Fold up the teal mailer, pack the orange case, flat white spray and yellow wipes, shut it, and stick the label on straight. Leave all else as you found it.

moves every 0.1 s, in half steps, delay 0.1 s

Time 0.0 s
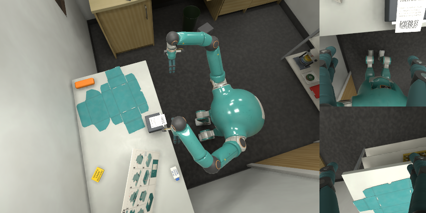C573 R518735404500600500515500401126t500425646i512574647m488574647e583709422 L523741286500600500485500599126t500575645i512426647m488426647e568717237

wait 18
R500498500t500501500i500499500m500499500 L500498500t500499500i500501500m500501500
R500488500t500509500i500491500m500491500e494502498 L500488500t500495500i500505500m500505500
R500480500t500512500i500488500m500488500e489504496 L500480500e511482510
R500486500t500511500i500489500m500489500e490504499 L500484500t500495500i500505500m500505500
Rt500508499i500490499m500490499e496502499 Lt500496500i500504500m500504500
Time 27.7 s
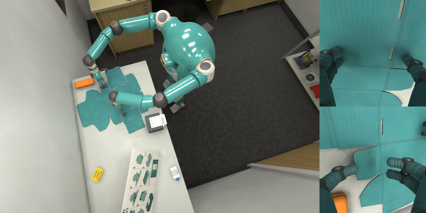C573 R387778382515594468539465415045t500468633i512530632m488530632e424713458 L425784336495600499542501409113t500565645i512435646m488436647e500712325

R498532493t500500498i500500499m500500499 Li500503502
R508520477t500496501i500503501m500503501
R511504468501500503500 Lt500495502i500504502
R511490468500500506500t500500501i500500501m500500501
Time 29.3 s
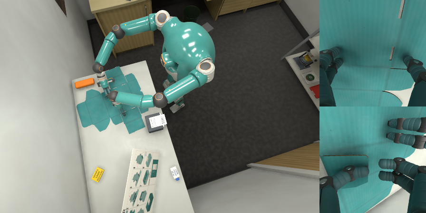C573 R399780357512579440543441431018t500482627i512518629m488518629e425723457 L425784336495600498542501409113t500566645i512435646m488436647e500712325

Rt500491504i500502501
R496510501t500493503 Lt500493502
R494510504502500501500t500500501 Li500506503
R487502513509502511500i500499500m500498500
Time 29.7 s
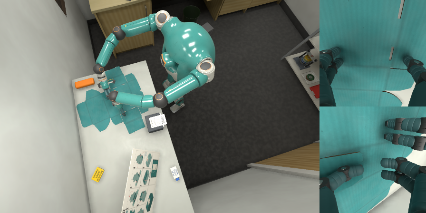C573 R399779356512579439543441432028t500476630i512521630m488521630e425723457 L425784336495600498542501409113t500565645i512435646m488436647e500712325

R480490521515506524500t500502500
R477478524519508530500t500502500
R477480524521508530500t500504499i500497500m500497500e494440506 Li500507502
R473490523523510527500t500503498i500498500m500498500e498448493
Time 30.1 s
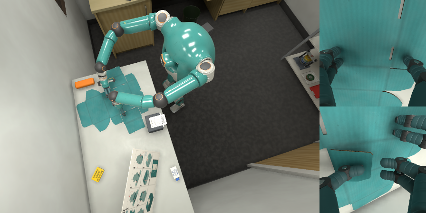C573 R396776361495586449549458424024t500478630i512520630m488519630e424712459 L425784336495600499542501409113t500566645i512435647m488436647e500712325

R470498521526512523500t500507496i500495498m500495498
R468504521526514522500t500508495i500494497m500494497
R468508521528514522500t500506497i500495498m500495498 Lt500492502
R466508518527512520500t500506498i500495498m500495498
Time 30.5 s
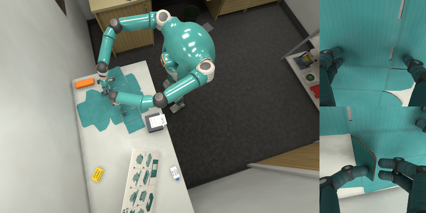C573 R390776367475591467547482414011t500486626i512514628m488514628e424706454 L425784336495600499542501409113t500566645i512435647m488436647e500712325

R471508516524512517500t500505499i500495499m500495499 Li500507502
R482510511515508511500t500505499i500495499m500495499 L501530498
R491508503t500500504i500499503m500499503 L501526498
R496508501t500495505i500499504m500499504 L502518501
